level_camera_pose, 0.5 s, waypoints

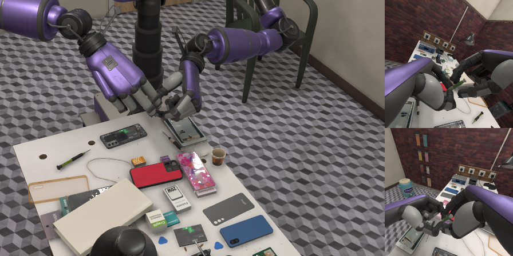R -72 919 1233, 42 87 24, 54 -3 -84, 35, tips 27 51 218, 42 112 220, 11 113 219, -17 70 115, -37 69 104. L -54 970 1235, -74 45 -49, -55 1 84, 0, tips 29 -64 195, 31 -96 198, 12 -79 109, -17 -76 98, -39 -73 89. Camera 1126, 5 64 77, 100 -8 0
R482730558542587524554497416035t500500500i500500500m500500500r500500500l500500500 L486743559426545451445501584000t500500500i500500500m500500500r500500500l500500500

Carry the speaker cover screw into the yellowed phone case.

R482730558545586524554496416033t500503500i500498500m500498500 Lt502489496i502511494l501500500
